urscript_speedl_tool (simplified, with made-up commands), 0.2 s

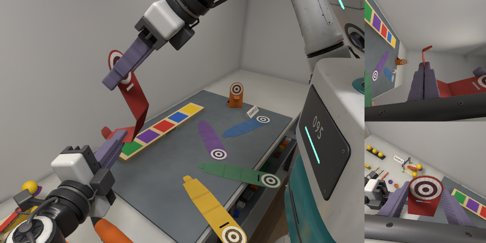R -121 163 431, -69 70 16, 23 0 97, 67. L -140 310 427, 23 0 97, -22 -97 5, 0. Base. Camera 1412, 0 53 84, 100 1 0

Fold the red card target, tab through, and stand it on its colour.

right: speedl(in_tool([-0.094, -0.003, 0.030, 0.00, 0.00, 0.00]), a=5)
right: rq_move(134)
left: speedl(in_tool([-0.002, -0.001, -0.001, 0.00, 0.00, 1.93]), a=5)
left: rq_move(254)
set_base([0.000, 0.000, 0.00])
